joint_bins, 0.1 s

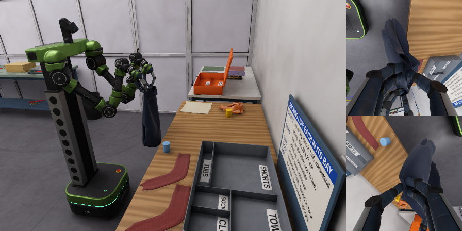R joints -27 38 126 -41 -106 -149, 588 -62 364, 43 7 -90, -79 51 -34, 0, tips 0 -8 146, 12 10 147, -12 6 146. L joints -12 38 126 7 -105 -157, 588 55 364, 24 -38 -90, 97 0 26, 0, tips 0 11 144, 12 -7 145, -12 -4 146. Torso joints 557. Base. Camera 1107 -1450 849, -21 88 -42, 98 21 -5

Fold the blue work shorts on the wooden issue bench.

128 127 128 129 128 129 0 128 128 128 128 128 128 128 128 128 128 126 128 128 130 128 0 128 128 128 128 128 128 128 128 128 128 128 128 128
